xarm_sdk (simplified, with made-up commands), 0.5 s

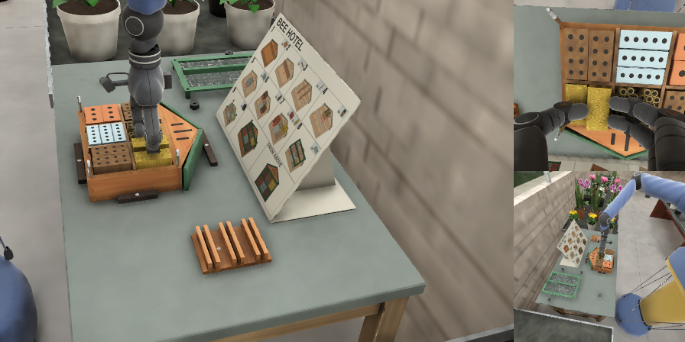R 566 -452 83, -1 -2 -100, 16 99 -2, 28, tips 0 -28 159, 15 23 161, -15 23 161. Base. Camera 281 -1409 754, 40 69 -60, 89 -45 7
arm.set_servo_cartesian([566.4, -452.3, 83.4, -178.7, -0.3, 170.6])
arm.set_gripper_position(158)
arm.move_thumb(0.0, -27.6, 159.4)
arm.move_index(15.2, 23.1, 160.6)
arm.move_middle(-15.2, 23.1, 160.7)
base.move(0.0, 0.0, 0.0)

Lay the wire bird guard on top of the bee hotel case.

arm.set_servo_cartesian([568.9, -450.2, 86.5, -178.6, -0.3, 170.6])
arm.set_gripper_position(227)
arm.move_thumb(0.0, -31.9, 158.4)
arm.move_index(15.2, 30.9, 160.7)
arm.move_middle(-15.2, 30.5, 159.7)
